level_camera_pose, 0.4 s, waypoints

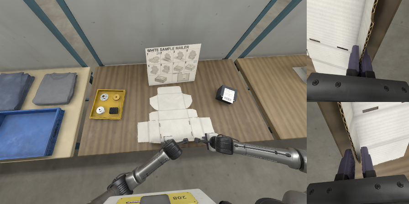R 348 721 47, -2 98 21, -7 -21 97, 17. L 92 730 30, -2 98 22, 7 22 -97, 3. Base. Head -4 66. Camera 785, 0 91 41, 100 0 0
R587680262498598521493479597017 L523682258498598522507522403003 B500500500 E500500

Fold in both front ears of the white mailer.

R586682262498598521491479597000 L523682257498598521506521402000
